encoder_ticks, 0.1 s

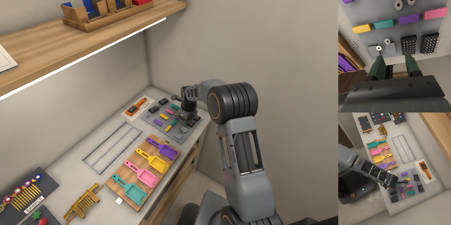R joints 50 42 90 0 48 -40, 386 -393 82, 1 0 -100, -19 -98 0, 48. Torso joints 493. Base. Camera 210 162 759, 30 -61 -73, -89 -45 1
2622,2521,3074,2053,2592,1593,48,493,0,0,2048

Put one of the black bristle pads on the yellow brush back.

2650,2568,3005,2050,2610,1574,48,493,0,0,2048
